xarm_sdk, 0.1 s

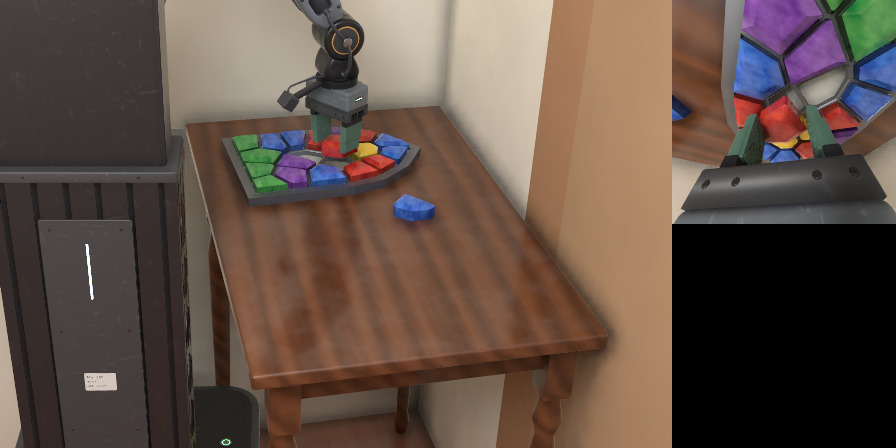R 170 -362 846, 0 -1 -100, 70 71 -1, 52. Base. Camera -1548 -253 1680, 86 -6 -50, -5 -100 3
arm.set_servo_cartesian([169.7, -361.8, 845.6, -179.6, 0.2, 135.3])
arm.set_gripper_position(472)
base.move(0.0, 0.0, 0.0)

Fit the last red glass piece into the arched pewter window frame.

arm.set_servo_cartesian([173.7, -360.7, 841.4, -179.5, 0.3, 133.8])
arm.set_gripper_position(403)
base.move(0.2, 0.0, 0.0)
